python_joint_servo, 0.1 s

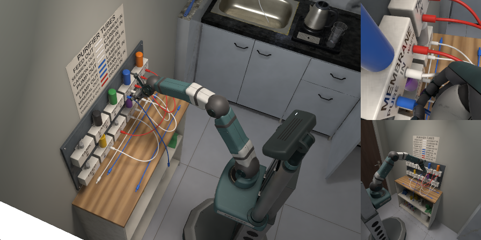R joints 14 32 80 41 102, 724 -138 1081, 61 45 -65, -7 -79 -61, 0, tips 18 38 106, 19 52 107, 7 45 63. Torso joints 625. Base. Camera 115 889 2517, 18 -57 -80, -92 -38 6
arm.servo_j([0.249, 0.563, 1.388, 0.723, 1.783])
arm.gripper.move(0.000)
arm.move_thumb(0.018, 0.038, 0.106)
arm.move_index(0.019, 0.052, 0.107)
arm.move_middle(0.007, 0.045, 0.063)
torso.move(0.625)
base.move(0.000, 0.000, 0.000)

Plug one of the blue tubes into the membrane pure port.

arm.servo_j([0.244, 0.597, 1.336, 0.744, 1.778])
arm.move_thumb(0.020, 0.054, 0.096)
arm.move_index(0.022, 0.037, 0.098)
base.move(0.000, 0.000, -0.001)
